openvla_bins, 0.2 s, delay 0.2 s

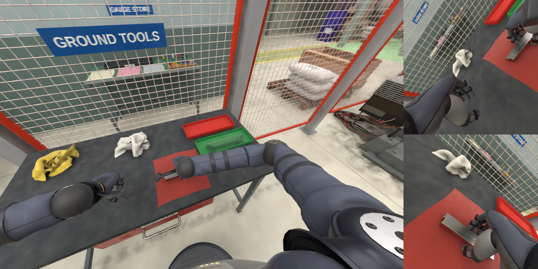R -108 190 673, 0 71 71, -39 -65 65, 36, tips 15 21 125, 21 72 125, 4 72 125, -13 73 121, -27 75 109. L -325 225 520, -14 73 66, 15 68 -72, 30, tips 15 -24 124, 21 -69 125, 4 -70 126, -13 -70 122, -27 -72 109. Base. Head -15 45. Camera 1479, 0 -71 -71

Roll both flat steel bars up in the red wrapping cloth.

128 128 128 128 128 128 96 128 128 128 128 128 128 128 128 128 128 128 128 128 128 128 144 128 129 131 133 121 81 128 128 128 128 128 128 128 128 128 128 128 128 128 128 128 128 128 128 128 128
